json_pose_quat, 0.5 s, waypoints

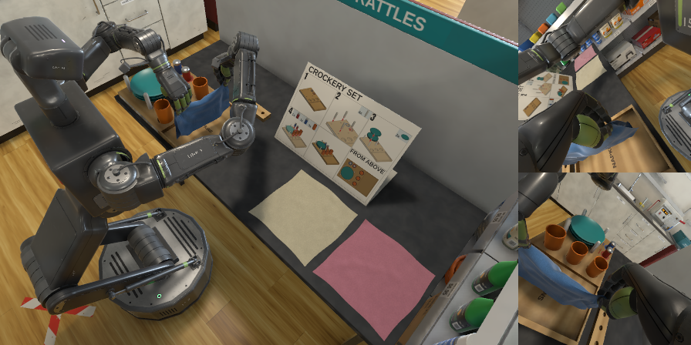R 528 37 973, -1 0 -100, -6 100 0, 0, tips 15 41 123, 21 54 125, 4 53 124, -13 50 122, -27 52 109. L 326 27 973, 0 0 -100, -7 100 0, 0, tips 17 -41 122, 21 -56 124, 4 -47 125, -13 -48 122, -27 -50 109. Base. Camera 21 -759 1753, 37 44 -82, 76 -65 0
{"right": {"position": [0.528, 0.037, 0.973], "rotation": [0.005, 0.029, -1.000, 0.001], "gripper": 0.000, "thumb": [0.015, 0.041, 0.123], "index": [0.021, 0.054, 0.125], "middle": [0.004, 0.053, 0.124], "ring": [-0.013, 0.050, 0.122], "little": [-0.027, 0.052, 0.109]}, "left": {"position": [0.326, 0.027, 0.973], "rotation": [0.002, 0.037, -0.999, 0.000], "gripper": 0.000, "thumb": [0.017, -0.041, 0.122], "index": [0.021, -0.056, 0.124], "middle": [0.004, -0.047, 0.125], "ring": [-0.013, -0.048, 0.122], "little": [-0.027, -0.050, 0.109]}, "base": [0.000, 0.000, 0.000]}

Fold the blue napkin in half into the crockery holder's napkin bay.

{"right": {"position": [0.527, 0.084, 0.968], "rotation": [0.004, 0.029, -1.000, 0.000], "thumb": [0.017, 0.046, 0.121], "index": [0.021, 0.049, 0.123], "middle": [0.004, 0.052, 0.124]}, "left": {"position": [0.323, 0.074, 0.968], "rotation": [0.003, 0.036, -0.999, -0.001], "thumb": [0.016, -0.043, 0.121], "middle": [0.004, -0.044, 0.124], "ring": [-0.013, -0.049, 0.122]}}
